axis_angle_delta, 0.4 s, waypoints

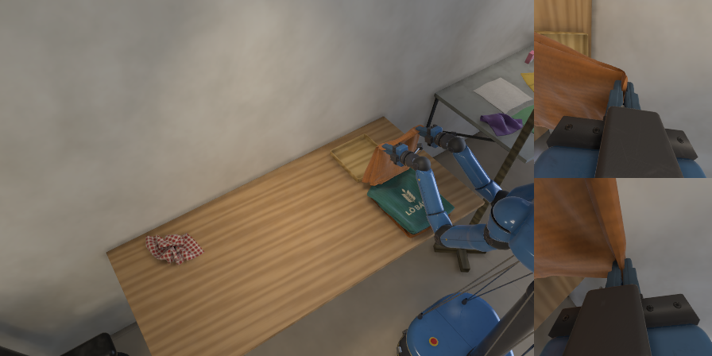R 748 -120 1176, 94 -1 -33, 33 0 94, 7. L 749 93 1176, 94 0 -34, 34 0 94, 7. Base. Camera -229 1313 2741, 56 -32 -77, -53 -85 -3

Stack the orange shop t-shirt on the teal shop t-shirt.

right position: -11.3 0.0 -10.9; rotation: 0.05 1.00 -0.03 3.3; gripper: 0.5
left position: -11.4 0.1 -11.0; rotation: 0.03 1.00 -0.06 2.9; gripper: 0.5
base: 0.0 0.0 0.0
